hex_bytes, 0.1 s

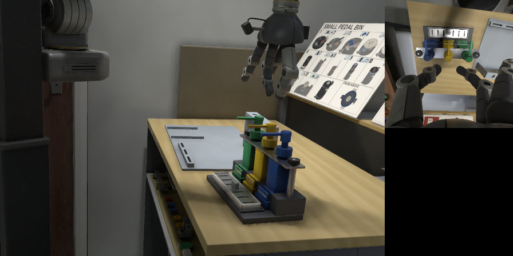R 207 133 978, -1 100 2, -25 -2 97, 35, tips 0 -30 175, 30 121 160, 0 28 178, -30 122 159. Base. Camera 1234, 2 24 97, 100 -6 0

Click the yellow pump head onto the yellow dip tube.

7FE8057E1800800800C4C800800800800800800800800800800800800800800800
